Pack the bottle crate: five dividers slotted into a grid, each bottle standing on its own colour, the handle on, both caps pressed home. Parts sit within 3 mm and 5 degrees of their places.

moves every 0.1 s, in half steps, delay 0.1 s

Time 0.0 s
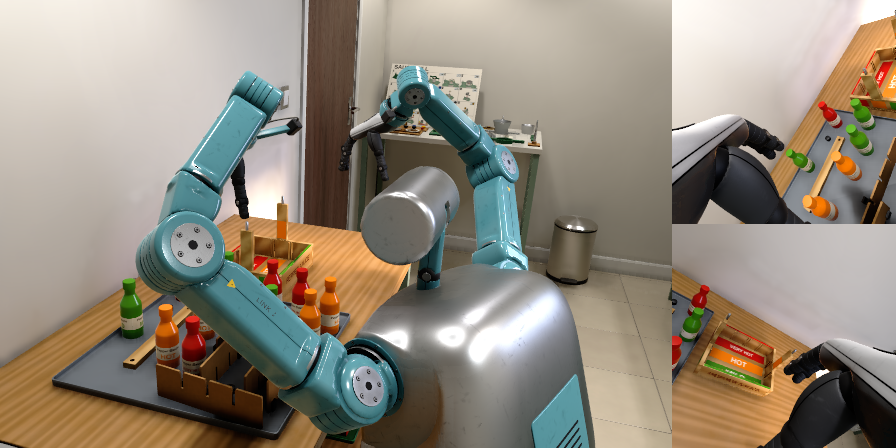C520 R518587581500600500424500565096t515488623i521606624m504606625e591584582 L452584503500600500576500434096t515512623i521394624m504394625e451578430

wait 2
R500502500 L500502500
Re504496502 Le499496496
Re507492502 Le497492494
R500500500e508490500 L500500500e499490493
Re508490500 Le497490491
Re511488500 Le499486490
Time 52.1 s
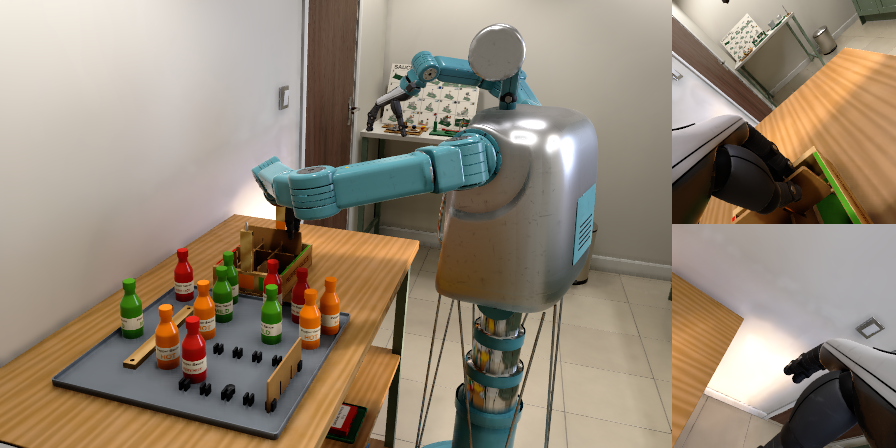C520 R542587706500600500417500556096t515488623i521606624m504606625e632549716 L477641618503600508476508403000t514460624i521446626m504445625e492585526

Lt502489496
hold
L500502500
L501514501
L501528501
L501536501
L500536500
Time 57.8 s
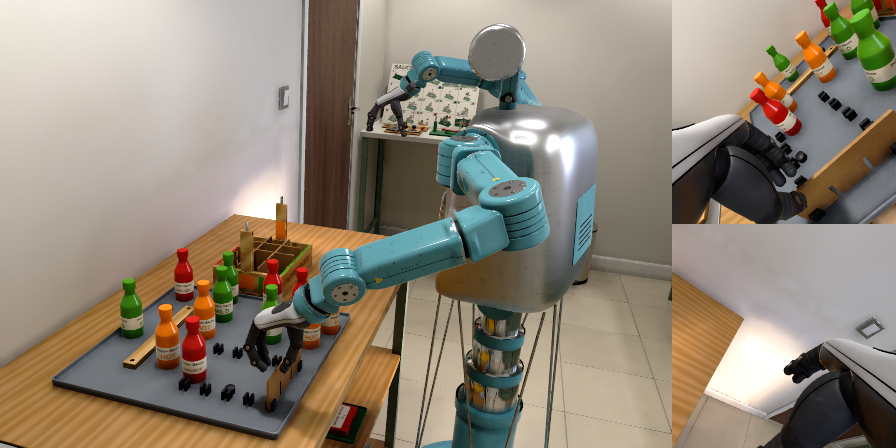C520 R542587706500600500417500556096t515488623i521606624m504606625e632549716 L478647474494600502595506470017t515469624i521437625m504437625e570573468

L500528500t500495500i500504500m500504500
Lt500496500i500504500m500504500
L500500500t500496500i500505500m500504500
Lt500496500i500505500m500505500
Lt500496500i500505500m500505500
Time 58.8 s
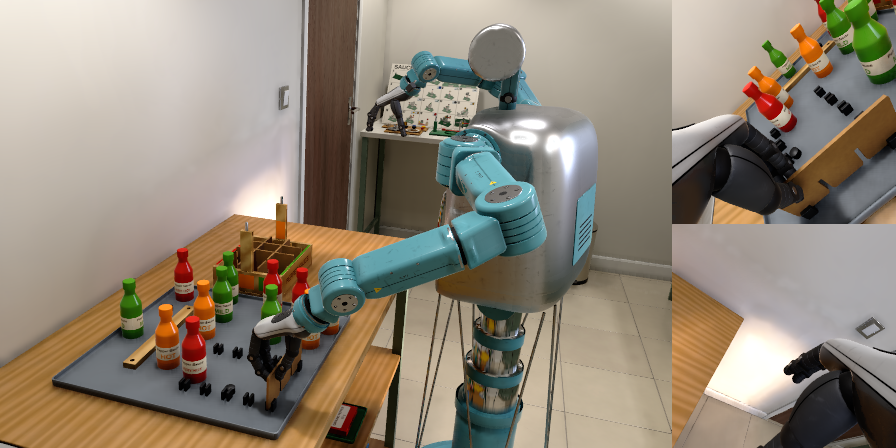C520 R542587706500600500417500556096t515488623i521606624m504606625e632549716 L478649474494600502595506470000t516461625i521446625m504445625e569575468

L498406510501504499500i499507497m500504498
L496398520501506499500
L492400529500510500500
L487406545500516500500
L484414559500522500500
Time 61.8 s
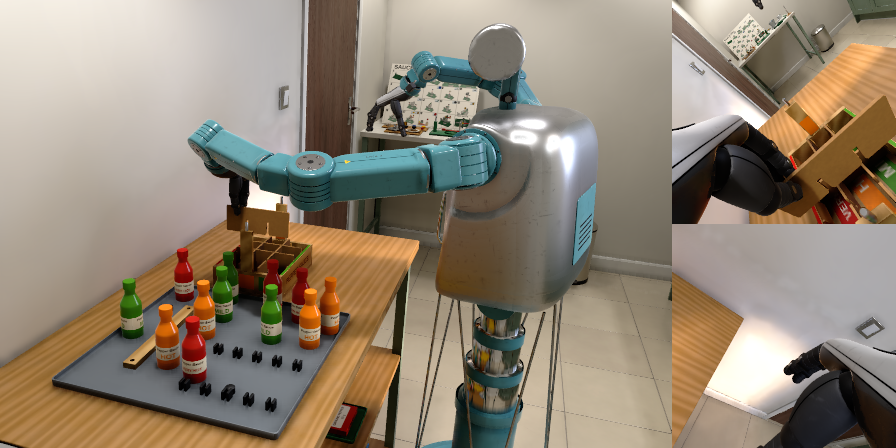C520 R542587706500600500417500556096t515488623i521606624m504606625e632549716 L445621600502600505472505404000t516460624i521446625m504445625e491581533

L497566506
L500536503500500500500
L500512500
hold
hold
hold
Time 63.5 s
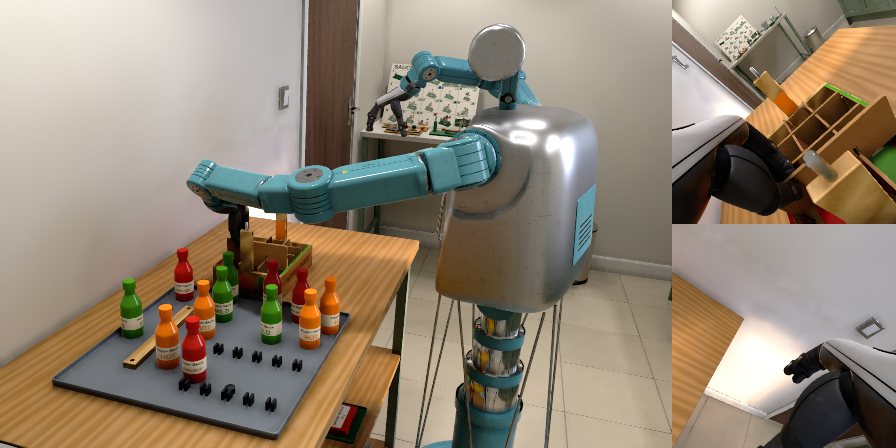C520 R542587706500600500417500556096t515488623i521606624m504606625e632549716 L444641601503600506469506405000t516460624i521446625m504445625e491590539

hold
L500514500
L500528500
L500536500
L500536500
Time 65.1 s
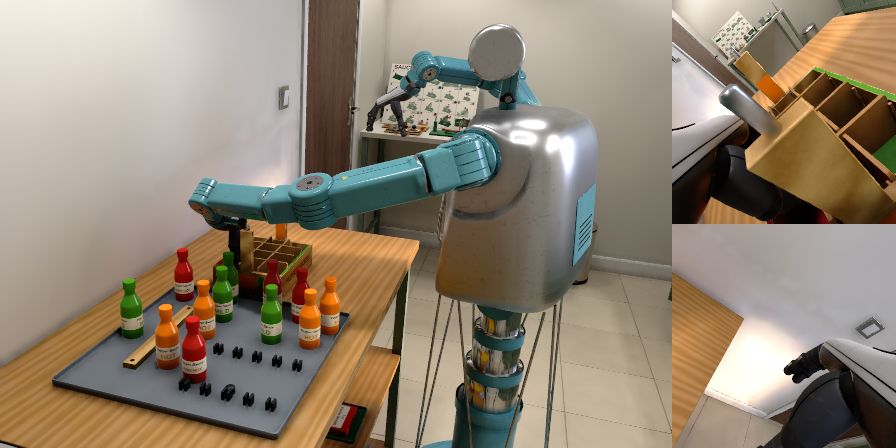C520 R542587706500600500417500556096t515488623i521606624m504606625e632549716 L445651601503600505469506405011t515466624i521440625m504440625e492594542

L500480500
L499458499t500503500i500497500m500497500
L497430491500496500500t500508500i500492500m500492500
L497410479500492500500t500511500i500489500m500489500
L493408457499482499500
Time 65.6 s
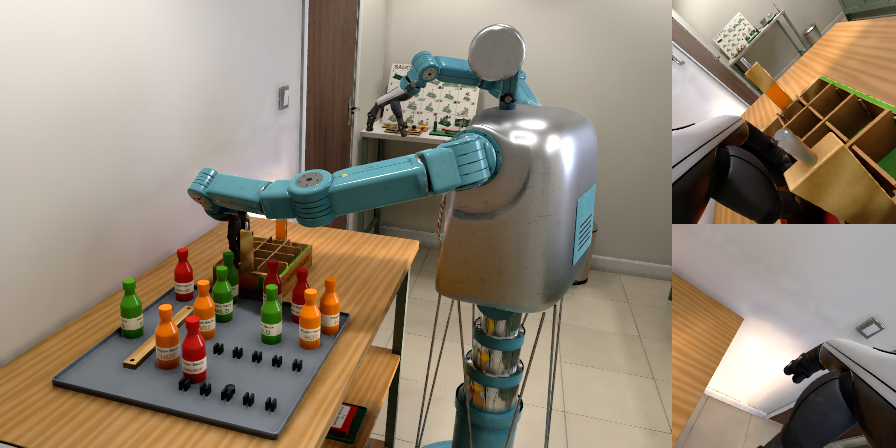C520 R542587706500600500417500556096t515488623i521606624m504606625e632549716 L444640600502600505471505404023t515472624i521435625m504434625e492589536

L488418437499472499500e507462422
L484440422500466500500e514468413
L483460414500464500500
L483476414499464499500
L483486414497462500500
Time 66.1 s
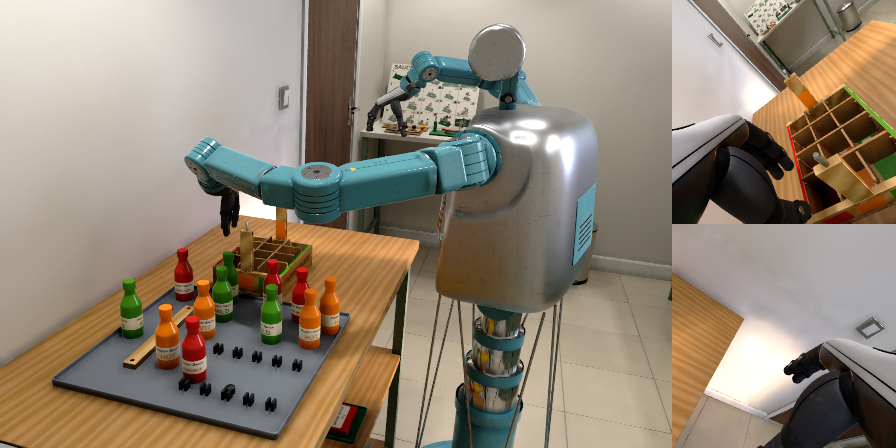C520 R542587706500600500417500556096t515488623i521606624m504606625e632549716 L441624584501600505495505400036t515479624i521428625m504427625e494583518

L485494413499462501500
L483498412500464500500
L483502412499464499500
L483502414497462500500
L483502414497462500500
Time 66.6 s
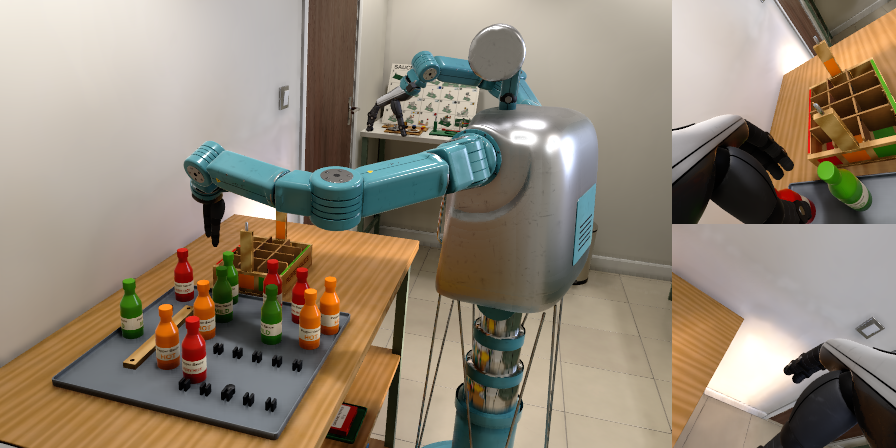C520 R542587706500600500417500556096t515488623i521606624m504606625e632549716 L437622560500600503529503404036t515479624i521428625m504427625e503580501

L483502414500462500500
L482504413500462500500
L482504413497464500500
L482502413497464500500
L485504413497462500500
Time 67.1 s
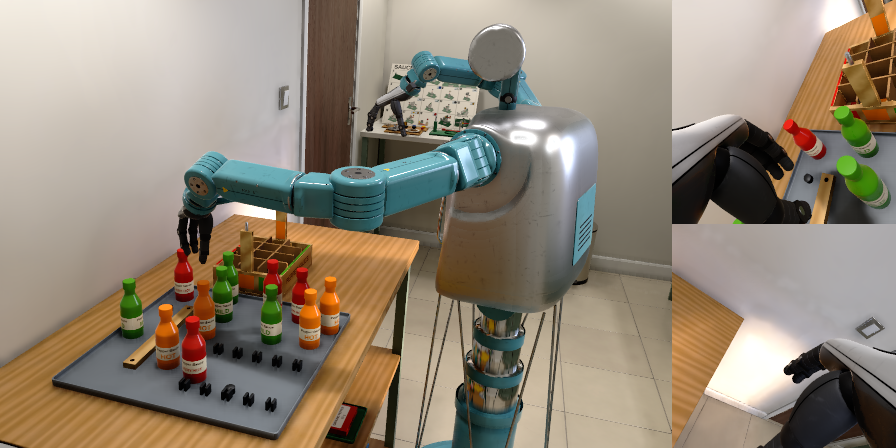C520 R542587706500600500417500556096t515488623i521606624m504606625e632549716 L432623537499600502560502420036t515479624i521428625m504427625e511576491

L485504413499462499500
L483502414499462499500
L482502413499462499500
L483502417497464500500
L486502429497470500500
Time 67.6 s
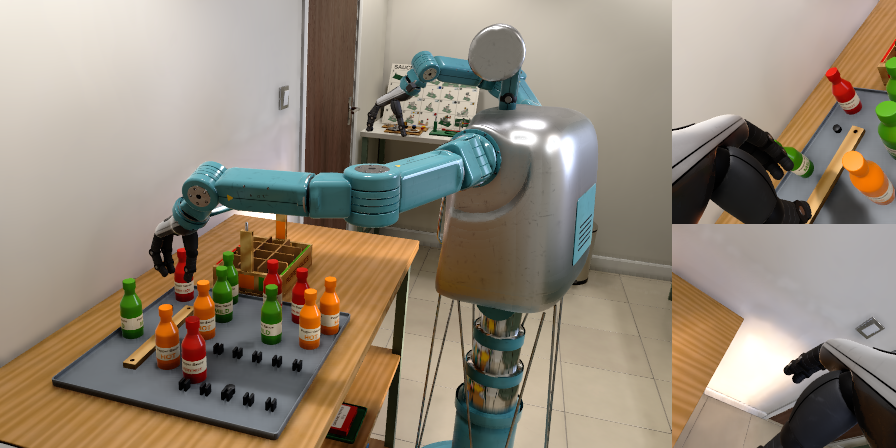C520 R542587706500600500417500556096t515488623i521606624m504606625e632549716 L427624512500600501586500448036t515479624i521428625m504427625e517572485

L489502447499478501500
L494500470500486500500
hold
hold
hold
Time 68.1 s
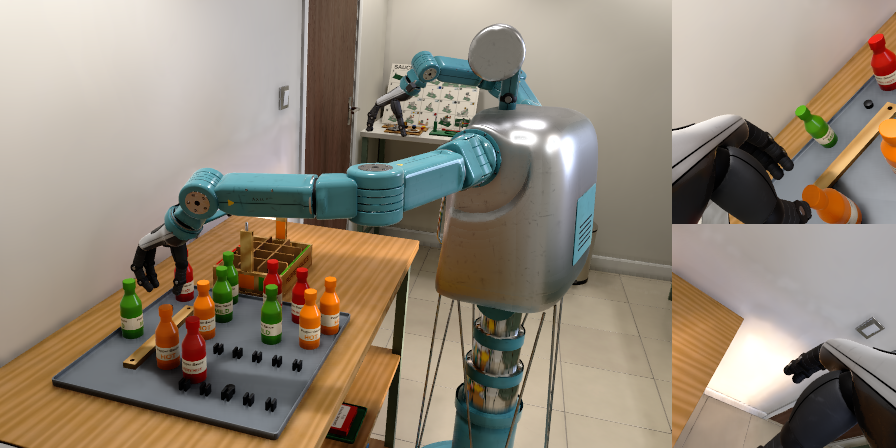C520 R542587706500600500417500556096t515488623i521606624m504606625e632549716 L425624502500600500592500461036t515479624i521428625m504427625e517572485

hold
L500524503499502501500
L500546503t500497500i500502500m500502500
L500556503t500495500i500504500m500504500
L500550500t500495500i500504500
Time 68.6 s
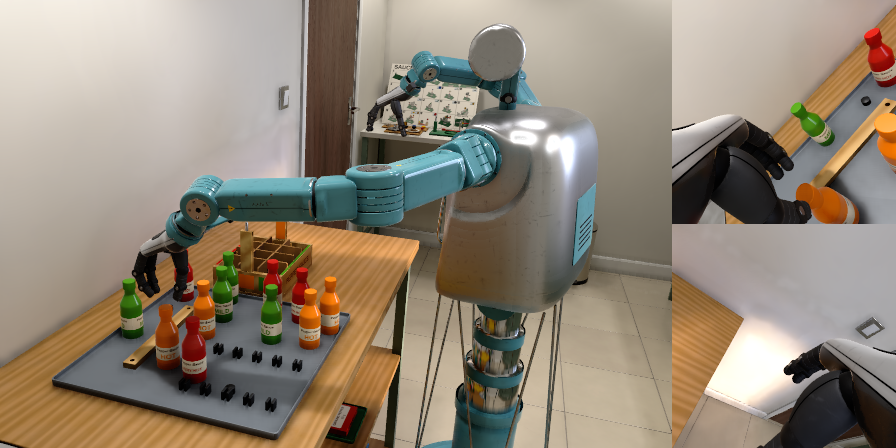C520 R542587706500600500417500556096t515488623i521606624m504606625e632549716 L425629503500600499592500460035t515478624i521428625m504428625e517573485

L500532500t500495500i500504500m500504500
Lt500496500i500504500m500504500
Lt500496500i500504500m500504500
Lt500496500i500504500m500504500
Lt500496500i500504500m500504500
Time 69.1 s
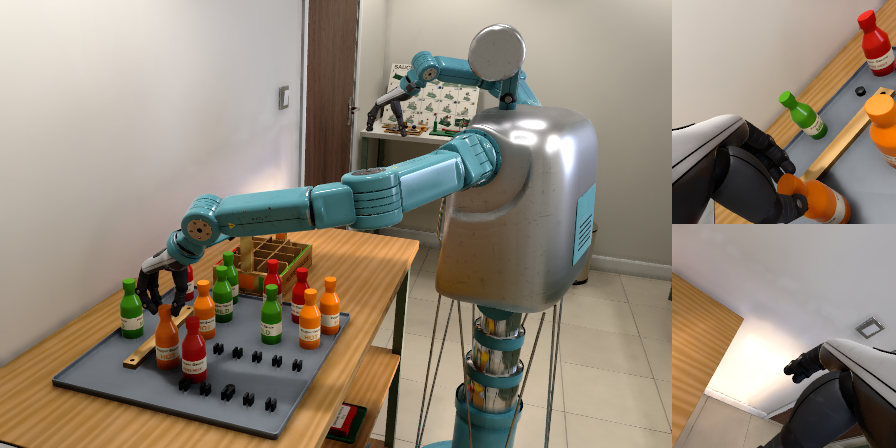C520 R542587706500600500417500556096t515488623i521606624m504606625e632549716 L425636503500600500592500460022t515471624i521435625m504434625e516574486

Lt500501500i500502500m500504500
Lt500496499m500501500
Lt501488496i500506498m500502499
Lt502480494i500510497m500503498
Li500510496m500505497
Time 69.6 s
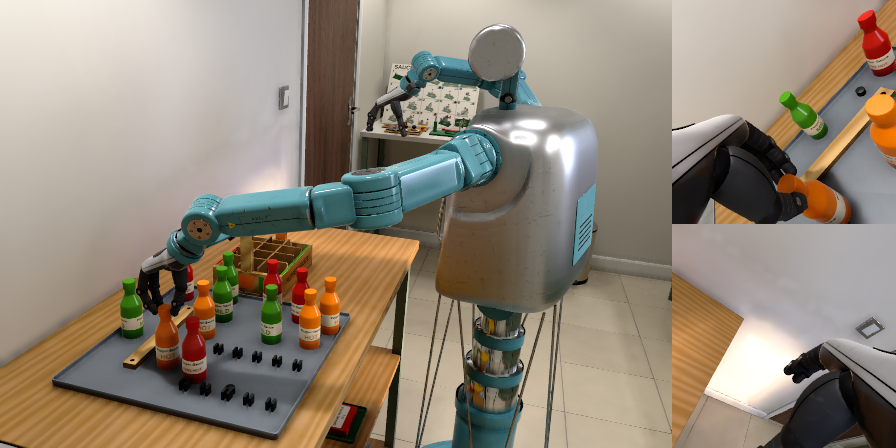C520 R542587706500600500417500556096t515488623i521606624m504606625e632549716 L425636503500600499592500460018t516470624i521437625m504436625e516574486

L500496500i499511496m500506497
L500474500t501483495
L501448501t500489497i499508498m501505499
L504420507m501504499
L505400514t501487496m501505499
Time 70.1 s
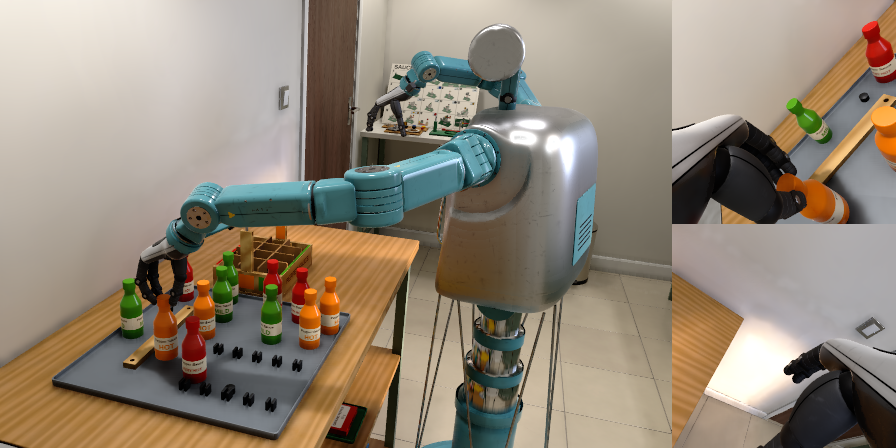C520 R542587706500600500417500556096t515488623i521606624m504606625e632549716 L425629503500600499592500460017t515469624i521437625m504436625e517573485

L508394526t501485496i500510497m500506498
L513398540t501484495i499511497
L521414560t502483494i499511496m500507497
L526430577
L531448592
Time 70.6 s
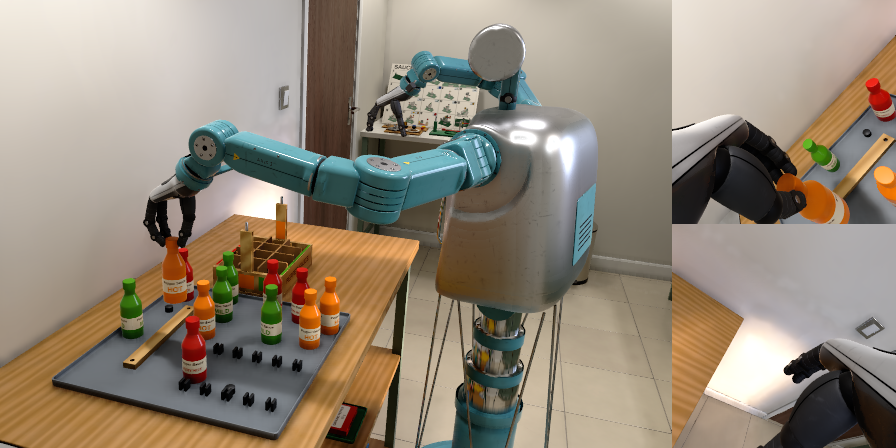C520 R542587706500600500417500556096t515488623i521606624m504606625e631549716 L429603514500600499592500461017t515468624i521438625m504436625e518570484

L532458599
L532464602
L532464602e471506522
L535464602e468504527
L535462602e462500535
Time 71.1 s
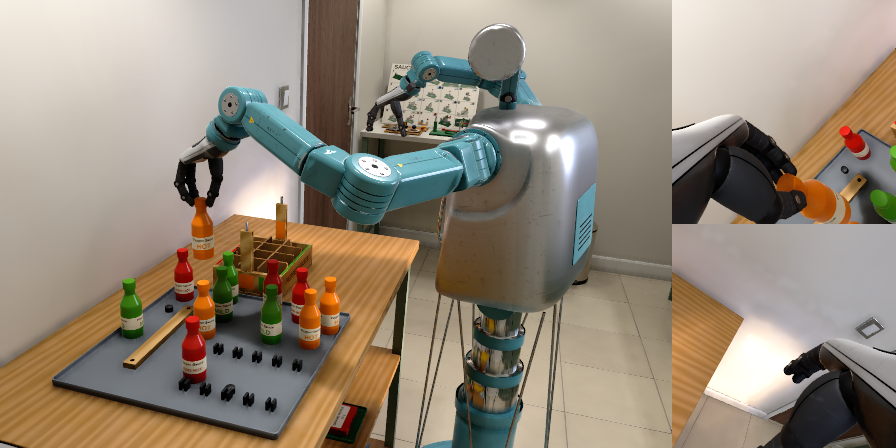C520 R542587706500600500417500556096t515488623i521606624m504606625e632549716 L437592540499600499592500461017t516468624i521438625m504436625e514571488

L533464600e459500544
L532464602e456500552
L533464600500500500500e452502563
L535464602e452498572
L535468602e456494573
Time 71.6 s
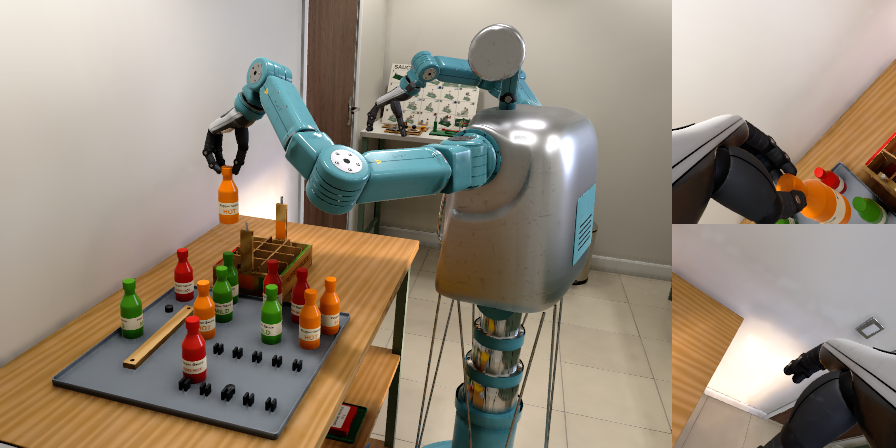C520 R542587706500600500417500556096t515488623i521606624m504606625e631549716 L446583567499600500592501461017t516468624i521438625m504436625e502571501

L533476600e462490574
L529508593
L526544577
L518582549
L508600523
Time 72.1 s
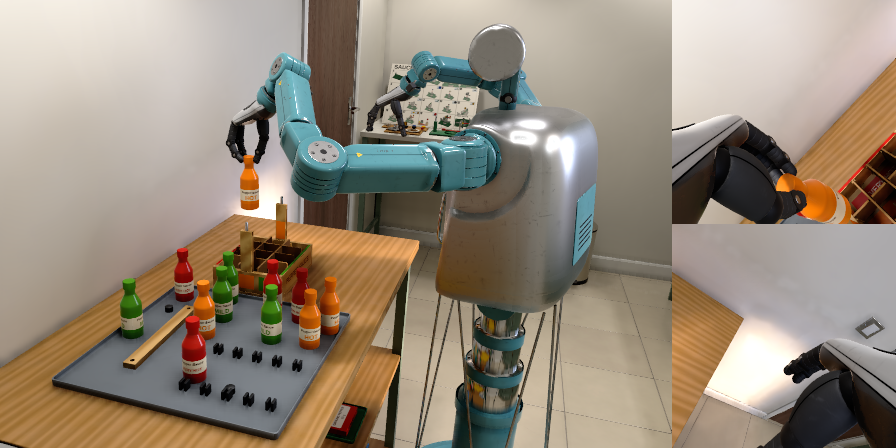C520 R542587706500600500417500556096t515488623i521606624m504606625e631549716 L454585590499600499592500461017t516468624i521438625m504436625e494571518

L503610506
L501608501
L500590500
L500568500e509516483
L500538500
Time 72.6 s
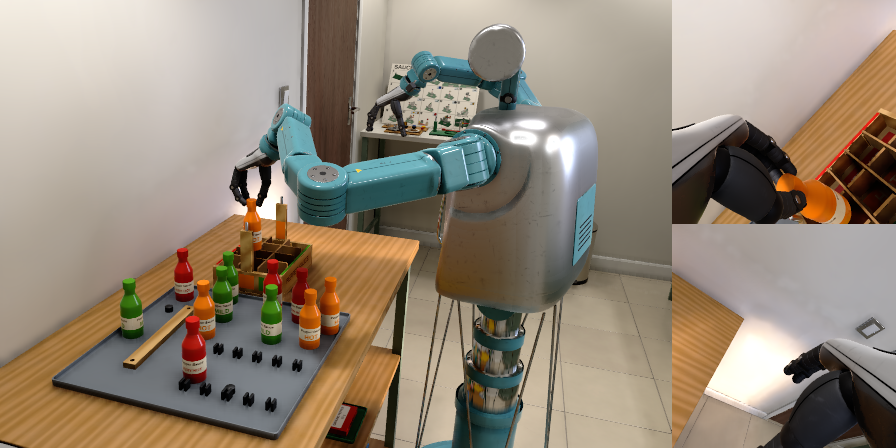C520 R542587706500600500417500556096t515488623i521606624m504606625e632549716 L455612592499600499592500461017t516468624i521438625m504436625e496582514

hold
Lt500483495
hold
L501502499
L501514499
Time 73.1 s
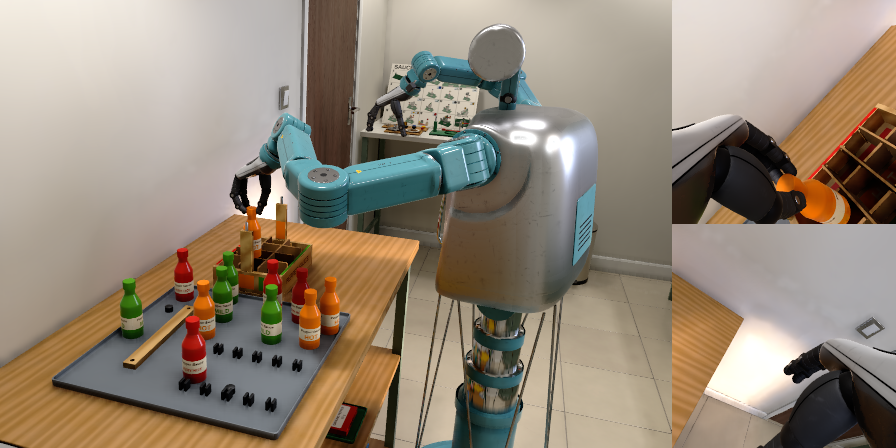C520 R542587706500600500417500556096t515488623i521606624m504606625e632549716 L455615592499600500592500461017t515469624i521438625m504436625e497582513

L503530500503500500500
L501548501
L500558500
L500562500
L500558500
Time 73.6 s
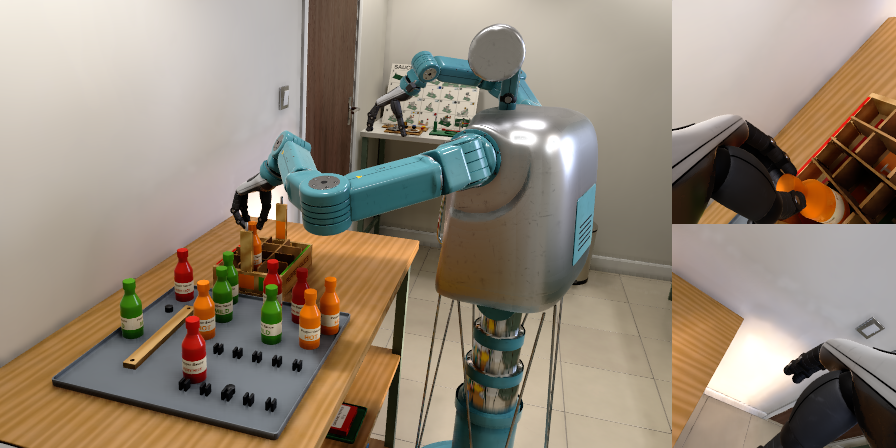C520 R542587706500600500417500556096t515488623i521606624m504606625e632549716 L455626592499600501592501461017t515469624i521438625m504436625e498586511

L500546500
L500530500t501487496i500508498m501505498
L500516500t500496499i500503499m500502499
Lt500501500i500499500m500499500
L500502500t500501500m500499500
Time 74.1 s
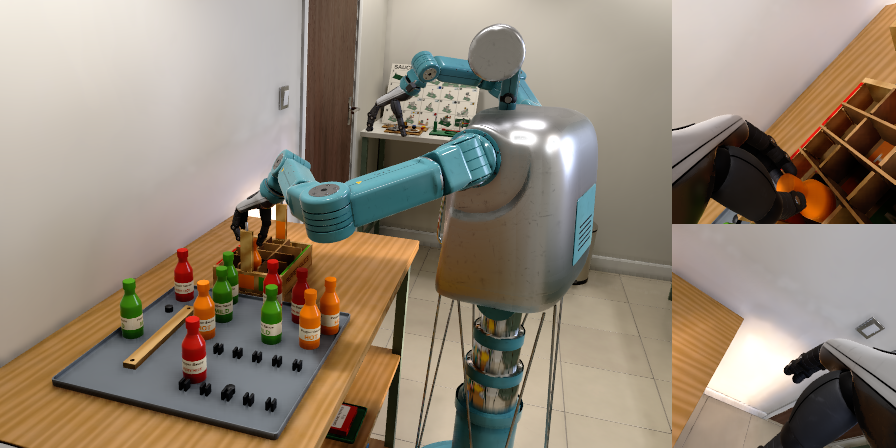C520 R542587706500600500417500556096t515488623i521606624m504606625e632549716 L455635592499600501592501461019t515470624i521437625m504436625e499589511

Lt500502500i500498500m500498500
Lt500502500i500498500m500497500
Lt500506500i500494500m500494500
Lt500506500i500494500
Lm500497500
L500498500
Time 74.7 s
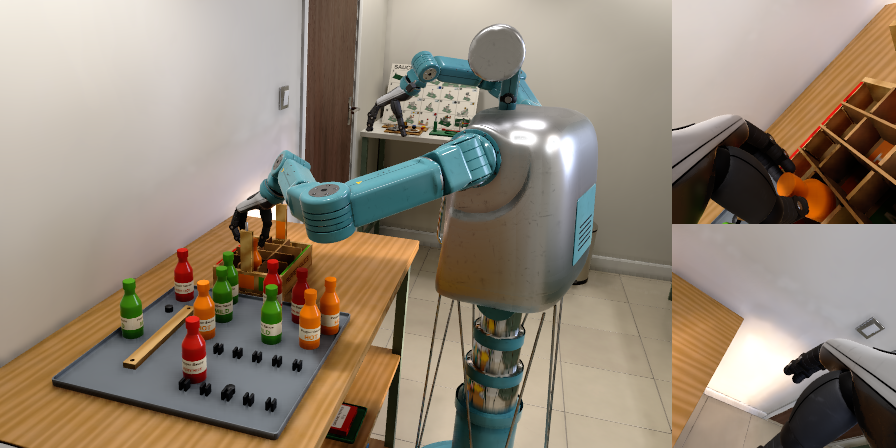C520 R542587706500600500417500556096t515488623i521606624m504606625e632549716 L455636592499600501592501461030t515475624i521431625m504430625e499589511

L500482500
L500462500t501502500i500498500m500499500
L499436496
L498418489
L491412470
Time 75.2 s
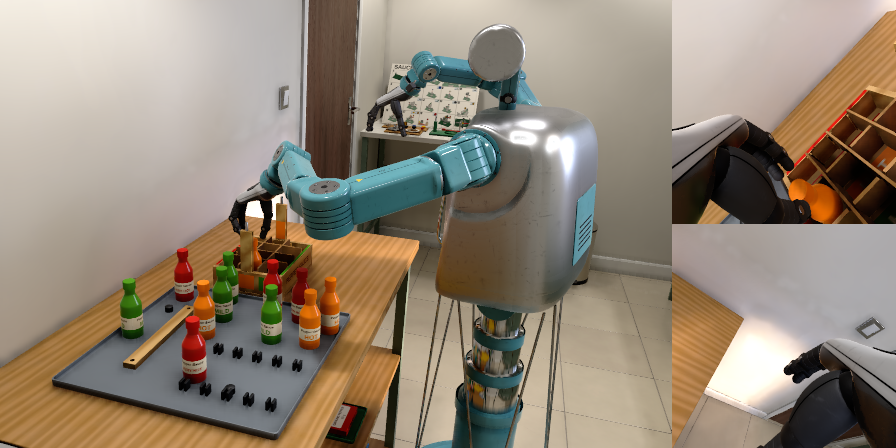C520 R542587706500600500417500556096t515488623i521606624m504606625e632549716 L455628592499600501592501461035t515478624i521428625m504428625e498587511

L486420450
L480442431499500499500
L476466416
L472492406
L472510403
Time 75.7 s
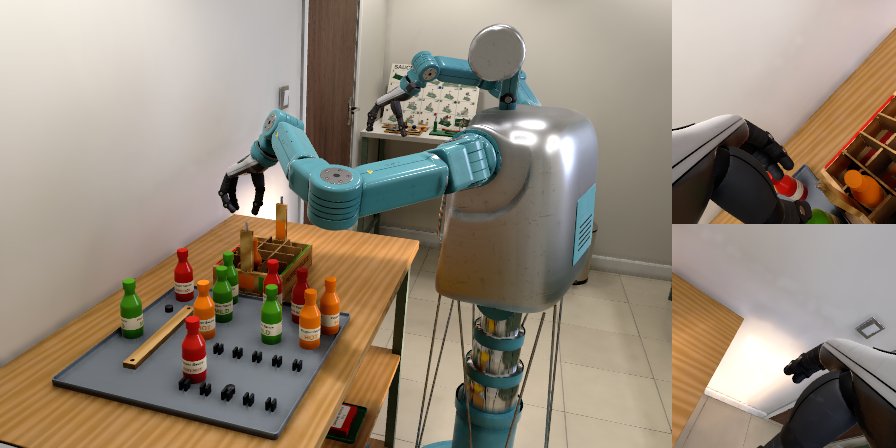C520 R542587706500600500417500556096t515488623i521606624m504606625e632549716 L451610577500600500592501461036t515479624i521427625m504428625e502579502

L472524406
L472530408
L474532407
L474534407
L475534409
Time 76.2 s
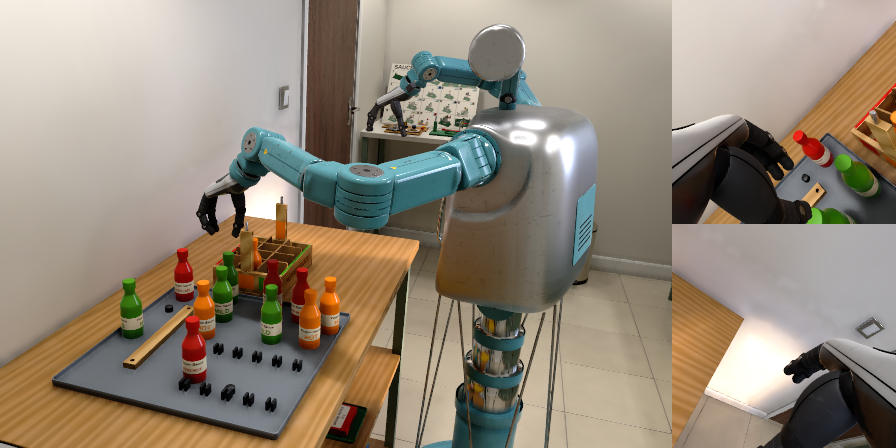C520 R542587706500600500417500556096t515488623i521606624m504606625e632549716 L443617550500600500592500460036t515479624i521427625m504428625e516572486

L476532413
L479526427
L484520444
L491512470
hold
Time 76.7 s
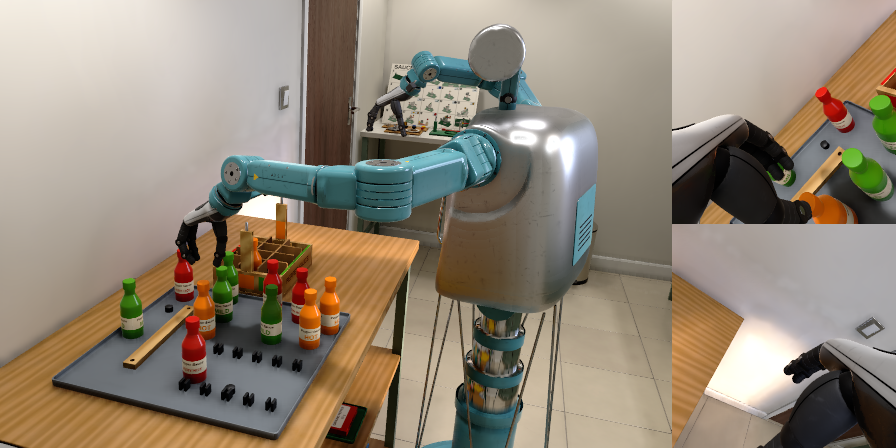C520 R542587706500600500417500556096t515488623i521606624m504606625e632549716 L437624532500600501592500460036t515479624i521427625m504428625e521569483

hold
hold
L501522501499500499500
L501544501t500497500i500502500m500503500
L500556500t500495500i500504500m500505500
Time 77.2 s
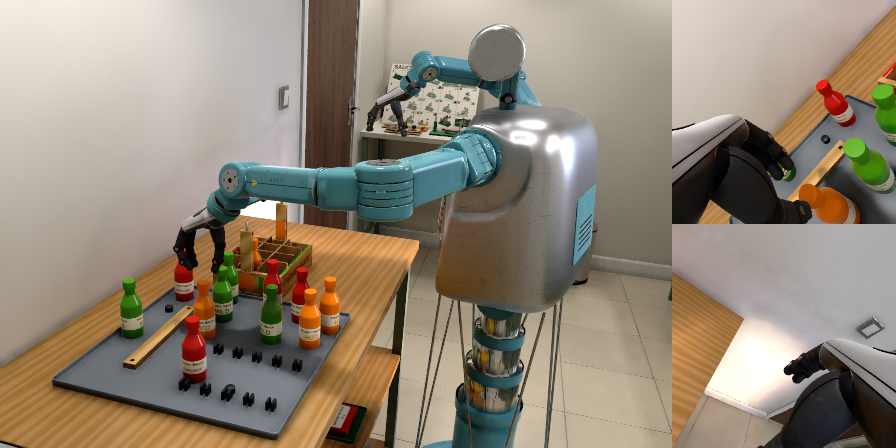C520 R542587706500600500417500556096t515488623i521606624m504606625e632549716 L437627530500600500592499461036t515479624i521427625m504428625e521570483

L500550500t500495500i500504500
L501530501t500495500i500504500m500505500
L500510500t500496500i500504500m500505500
Lt499496500i500504500m500505500
L500500500t499496500i500504500m500505500
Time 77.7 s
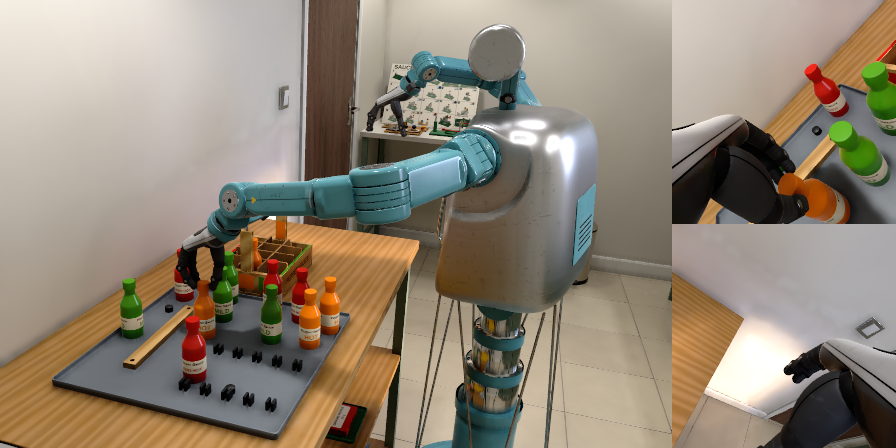C520 R542587706500600500417500556096t515488623i521606624m504606625e632549716 L437636530500600500592499460022t516472624i521434625m504436625e519571484

Lt500501500i500504500m501500500
Lt500501500i500504500m500499500
Lt500498499i499500500m500501499
Lt500490498i500503499m500504499
Lt501484496i500506498m500506498
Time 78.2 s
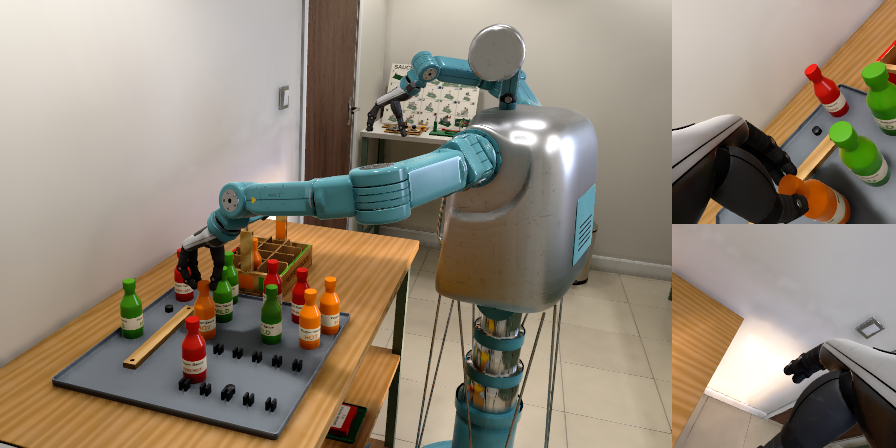C520 R542587706500600500417500556096t515488623i521606624m504606625e632549716 L437636531500600500592499460020t515471624i521436625m504437625e519571484

Li500508497
L500496500m500506498
L500474500
L500448503
L501418507t501486496i499508498m501506498
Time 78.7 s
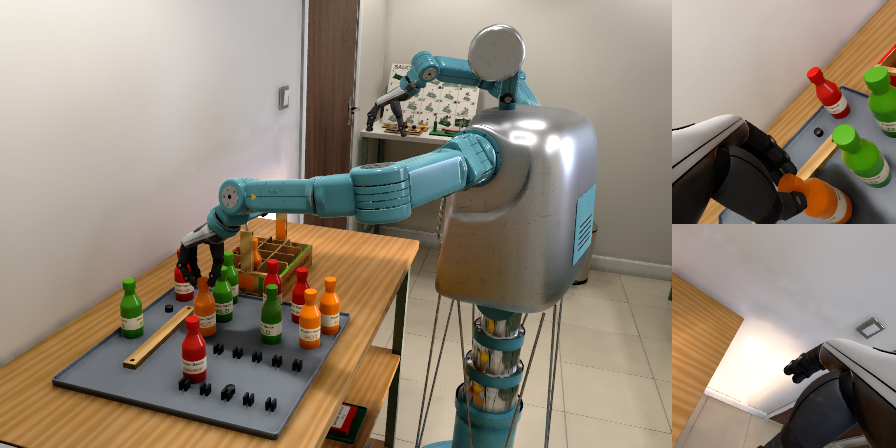C520 R542587706500600500417500556096t515488623i521606624m504606625e632549716 L437632530500600500592499461017t515470624i521437625m504437625e520571483

L502398511t501485496
L504390516t501483495i499509497m501507497
L508390523t501482494i499511497m500508497
L511394536
L514400547
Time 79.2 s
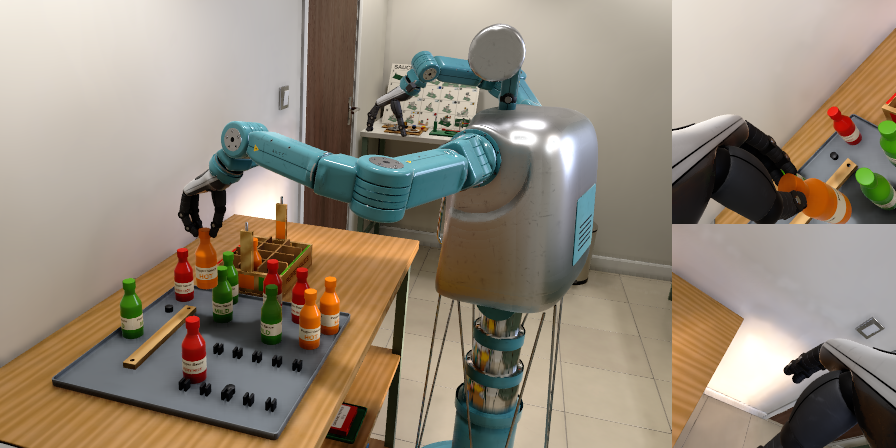C520 R542587706500600500417500556096t515488623i521606624m504606625e632549716 L439603536500600500592500461017t515469624i521437625m504437626e518570485

L518410563e453512538
L520424577e449508548
L525442591e449504551
L530462600
L530480606
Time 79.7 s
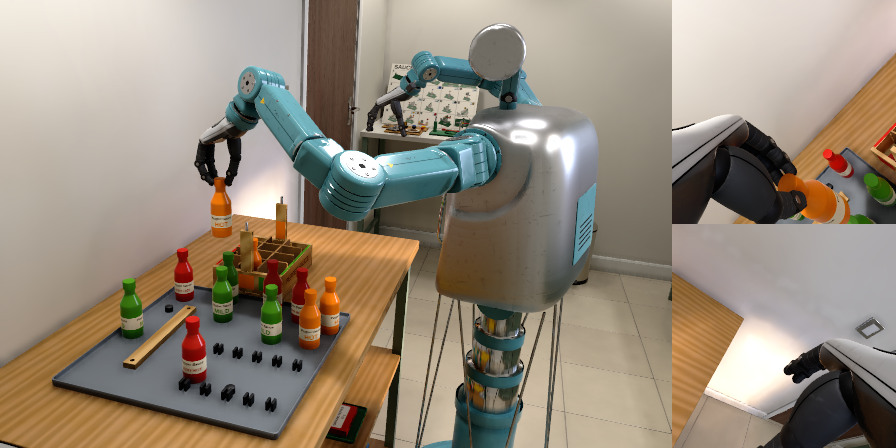C520 R542587706500600500417500556096t515488623i521606624m504606625e631550716 L445585557500600500592500461017t515469624i521437625m504437626e506572497

L530492609
L532500607
L533502609
L533502609
L532502607
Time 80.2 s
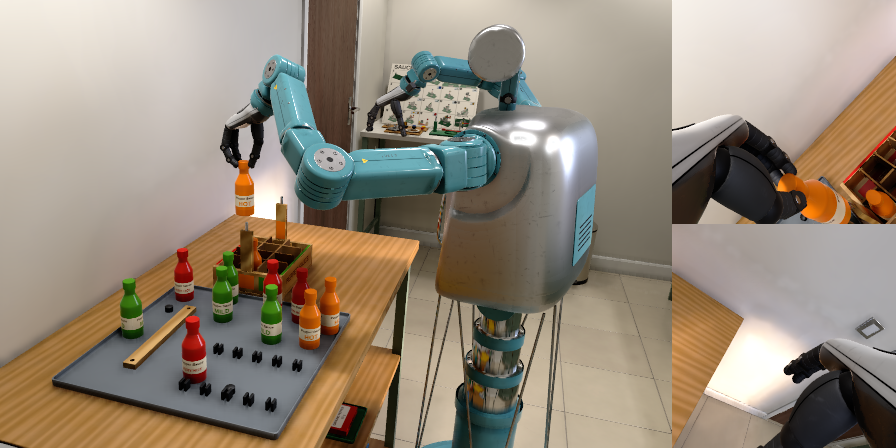C520 R542587706500600500417500556096t515488623i521606624m504606625e631549716 L453584583500600500592499461017t515469624i521437625m504437626e496573512

L532506607
L532510607
L530518606t500483495i500511496
L530532603
L528552594e497514571
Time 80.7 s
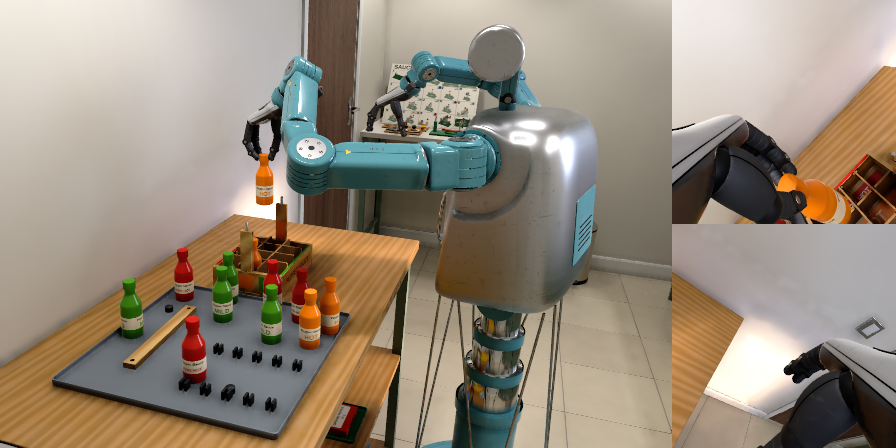C520 R542587706500600500417500556096t515488623i521606624m504606625e631549716 L461587611501600500592499461017t515469624i521438625m504437626e490574535

L524568582
L518584560
L514596542
L508588523
L504568510
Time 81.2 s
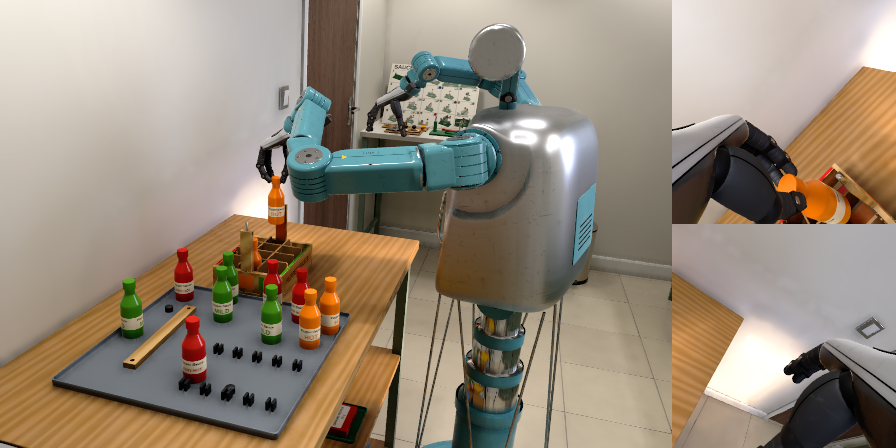C520 R542587706500600500417500556096t515488623i521606624m504606625e632549716 L466610629501600500592499461017t515469624i521438625m504437626e490584549

L503538503
L500512500
hold
hold
L500514500499500501500
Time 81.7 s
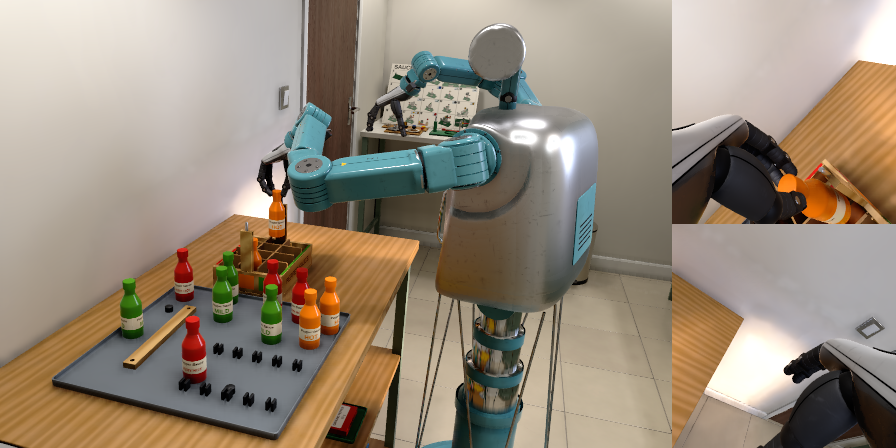C520 R542587706500600500417500556096t515488623i521606624m504606625e632549716 L466615629500600500592500461017t515469624i521438625m504437626e491587549

L500532500
L500550500497500500500
L499558499e503520494
L500562500e504522493
L500558500e506524495
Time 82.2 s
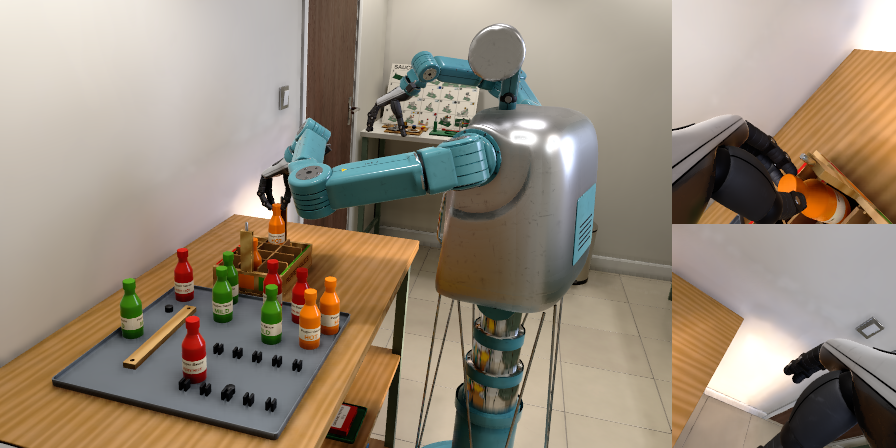C520 R542587706500600500417500556096t515488623i521606624m504606625e632549716 L466626629500600498592499461017t515469624i521438625m504437626e492591548

L500546500e506520495
L500532500t501487496i499507498m501506498
L500516500t500495499i500502499m500502499
L500506500t500501500i500499500m500499500
Lt500501500i500499500
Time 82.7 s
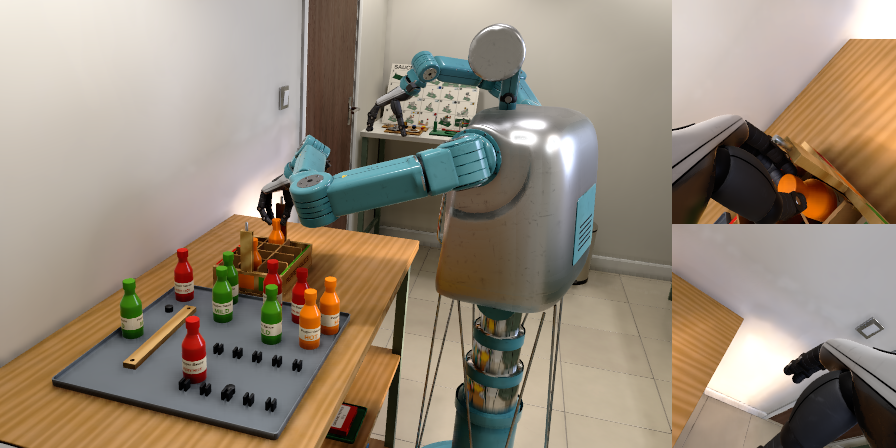C520 R542587706500600500417500556096t515488623i521606624m504606625e632549716 L466635629500600498592499461018t515470625i521437625m504437626e493595547

Lt500502500i500498500m500498500
Lt500502500i500498500m500497500
Lt500505500i500494500m500494500
Lt500506500i500494500m500494500
Lt500504500
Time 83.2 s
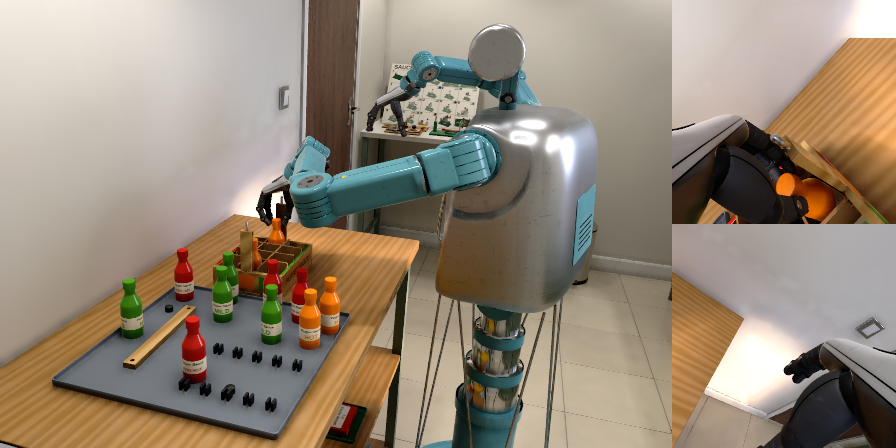C520 R542587706500600500417500556096t515488623i521606624m504606625e632549716 L466636629500600498592499461027t515475625i521433625m504432626e493595547

hold
L500496500
L499480499
L502460493t501502500i500498501m500499500
L507444469500506500500
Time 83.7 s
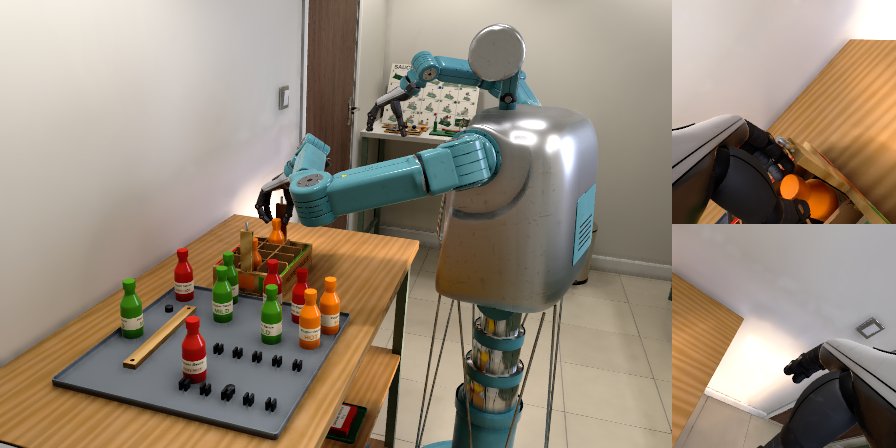C520 R542587706500600500417500556096t515488623i521606624m504606625e632549716 L466633629500600498592499461033t514477625i522429625m504429626e493595547

L515442440500514500500i500499500
L521456414500522500500
L526474399500524500500
L526488393501526499500
L528496392500526497500e539470368
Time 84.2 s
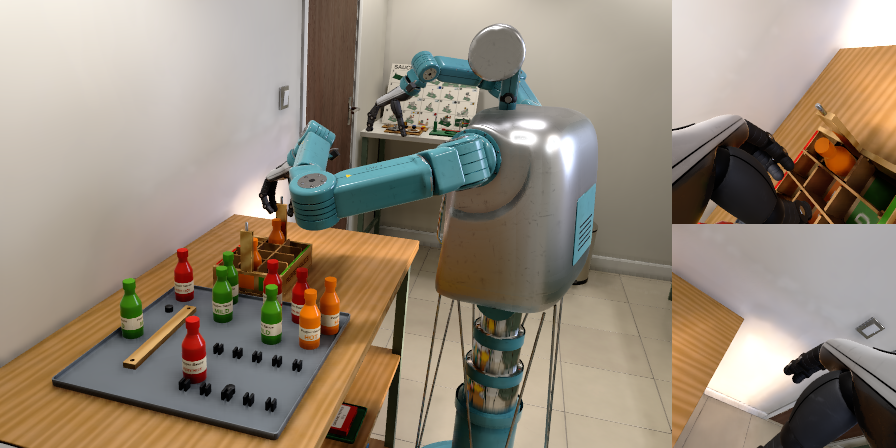C520 R542587706500600500417500556096t515488623i521606624m504606625e632549716 L472622607499600499583500444036t515479625i522428625m504428626e494588521

L528500392499526499500e550460374
L528502392499526499500
L528504392500526497500
L528506392500526497500
L528504392501526499500
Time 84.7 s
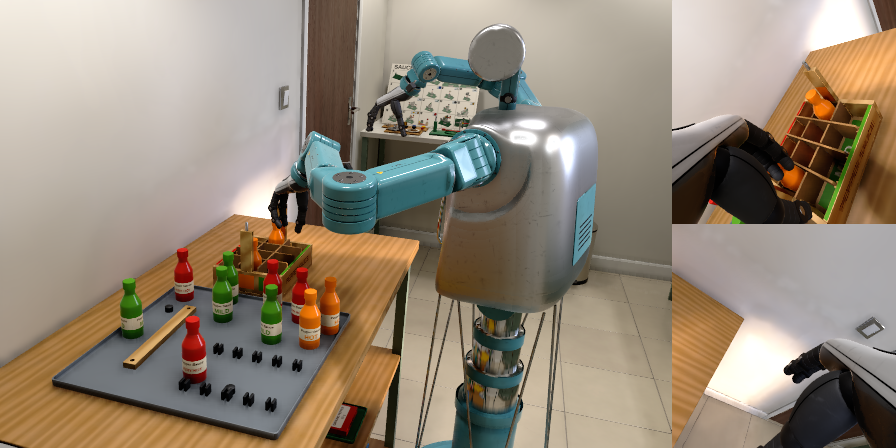C520 R542587706500600500417500556096t515488623i521606624m504606625e632549716 L478622581499600499569500428036t515479625i522428625m504428626e508579495

L528504392500526497500
L527504391500526497500
L525506392500524497500e605438451
L525504392501524499500e599456465
L525504392500526500500e591474475
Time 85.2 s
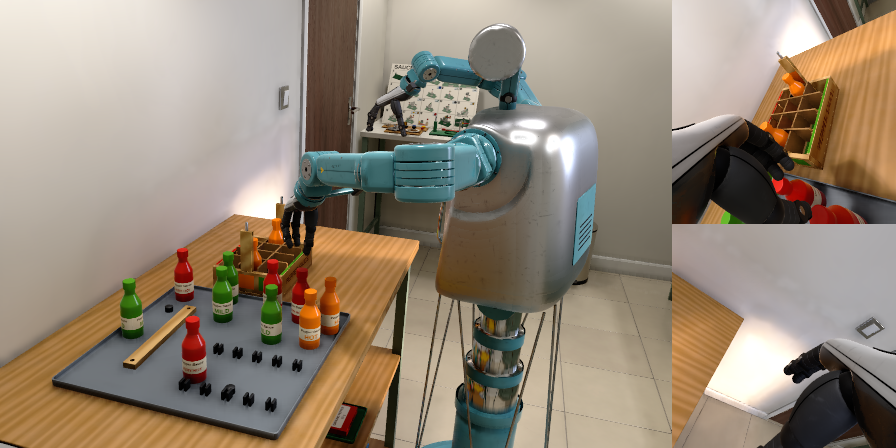C520 R542587706500600500417500556096t515488623i521606624m504606625e632549716 L485623553500600500551500414036t515479625i522428625m504428626e535560475

L525504392500526500500
L525504398499526499500
L521502414499522499500
L516502435500518497500
L510502464
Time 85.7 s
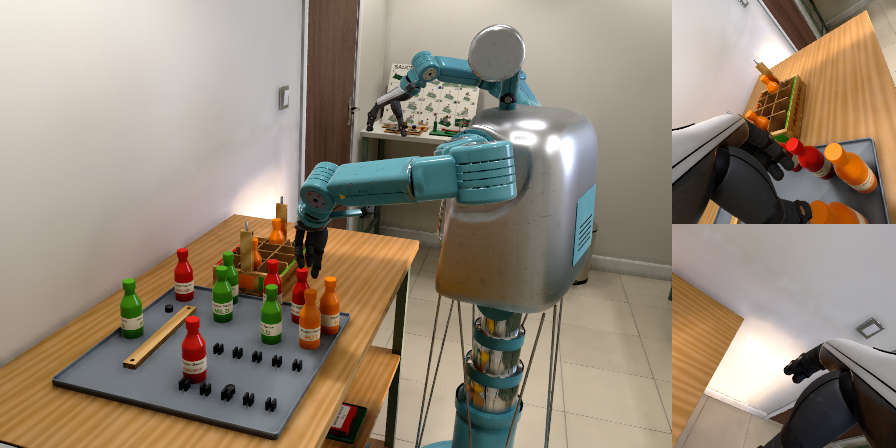C520 R542587706500600500417500556096t515488623i521606624m504606625e632549716 L491624527499600500532500405036t515479625i522428625m504428626e556558470

hold
hold
hold
L500524500499502501500
L501546499t500496500i500503500m500504500
